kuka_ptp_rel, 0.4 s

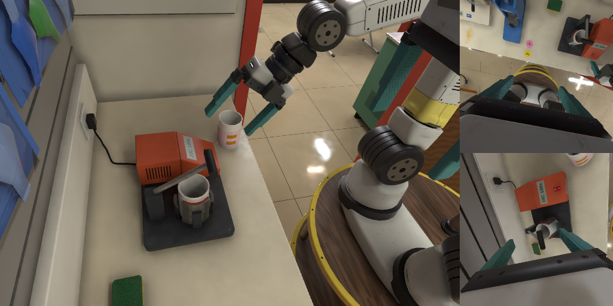R joints 7 -17 -1 125 -5 35 81, 497 -247 307, 58 0 -81, -81 0 -58, 110. L joints -26 -2 11 76 -7 112 35, 354 31 511, 0 0 -100, 0 -100 0, 110. Camera 654 228 739, -22 -64 -73, -97 24 9

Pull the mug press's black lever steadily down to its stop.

R: PTP_REL {A1 0.00, A2 -0.45, A3 -0.07, A4 -0.25, A5 0.10, A6 0.69, A7 -0.18}
